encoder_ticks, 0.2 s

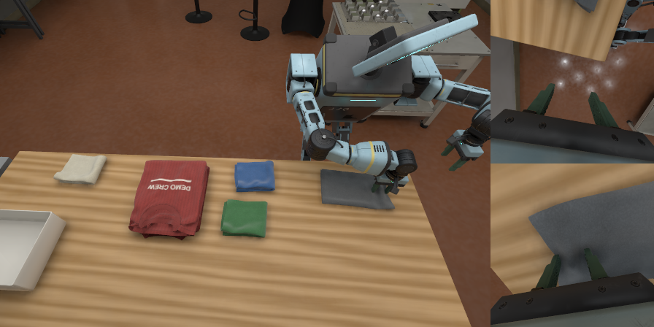R joints 113 -5 -90 79 -97 89 -91, 460 108 19, -1 -1 -100, -9 -100 1, 45. L joints 116 72 -67 125 99 -105 -37, 401 337 162, 1 -1 -100, -100 3 -1, 66. Torso joints 353. Base. Camera 1040 -453 981, -59 -3 -81, -3 100 -1
3333,1990,1018,2942,939,3061,1013,45,3364,2868,1283,3474,3174,855,1623,66,353,0,0,2048

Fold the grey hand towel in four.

3332,1990,1015,2940,939,3062,1010,35,3364,2868,1283,3473,3174,855,1623,66,353,0,0,2048
